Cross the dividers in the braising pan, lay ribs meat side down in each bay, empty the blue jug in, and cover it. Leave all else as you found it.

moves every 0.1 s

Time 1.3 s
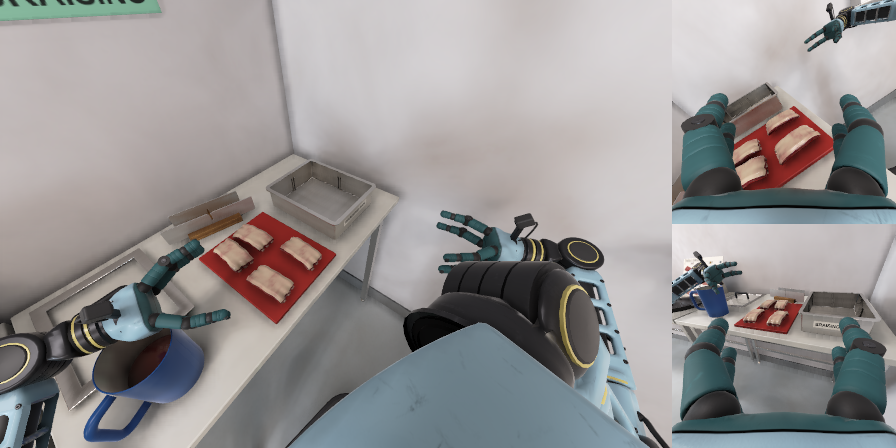C546 R562592330404507528528504596112t519434631i519566631m481566631r481434631e585599245 L445587302582507557549543424112t519566631i519434631m481434631r481566631e417609201

R500500499 L500500499
B500500501
R500499499 B500499504
B501498507
B501496511
B501495513
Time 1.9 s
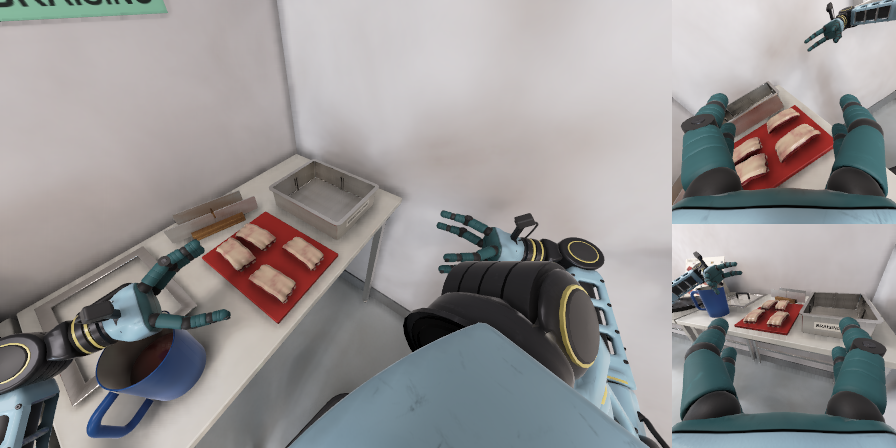C546 R562592330404507528528504596112t519434631i519566631m481566631r481434631e585599246 L445587302582507557549543424112t519566631i519434631m481434631r481566631e417609201

B501495515
B502496515
B502496515
B502496514
B501496512
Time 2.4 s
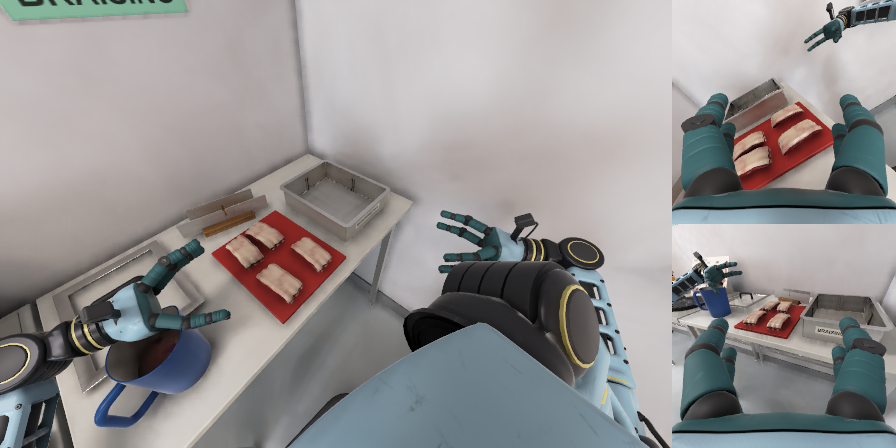C546 R562592330404507528528504596112t519434631i519566631m481566631r481434631e585599245 L445588302582507557549543424112t519566631i519434631m481434631r481566631e417609201

B501497509
B500498506
hold
hold
hold
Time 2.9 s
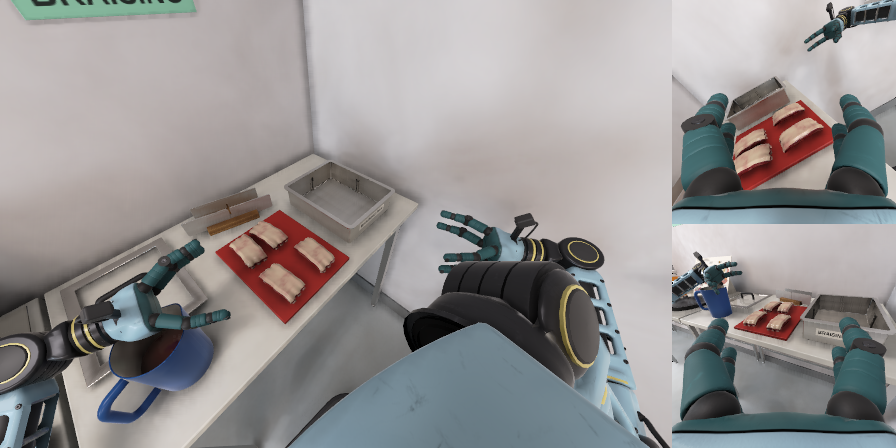C546 R562592330404507528528504596112t519434631i519566631m481566631r481434631e585599245 L445587302582507556549543424112t519566631i519434631m481434631r481566631e417609201

B500500501
B501499502
B501499503
B500499504
B500499504
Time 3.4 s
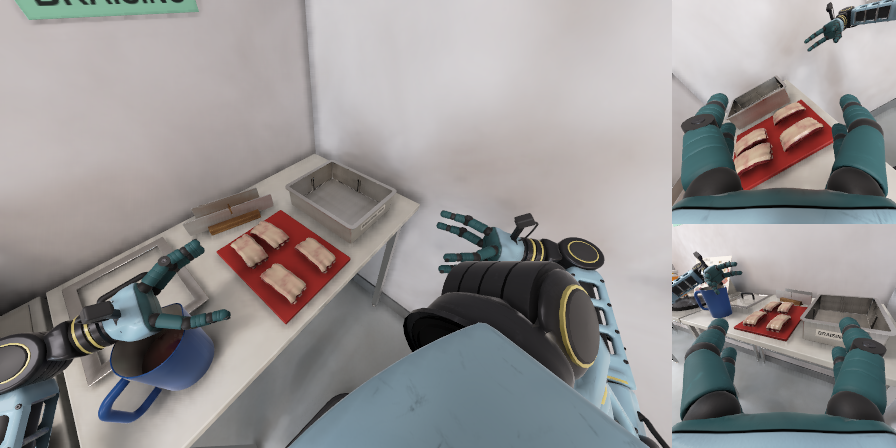C546 R562592330404507528528504596112t519434631i519566631m481566631r481434631e585599245 L445588302582507556549543424112t519566631i519434631m481434631r481566631e417609201

B500498504
B501498505
B501498506
B501499506
B500498506
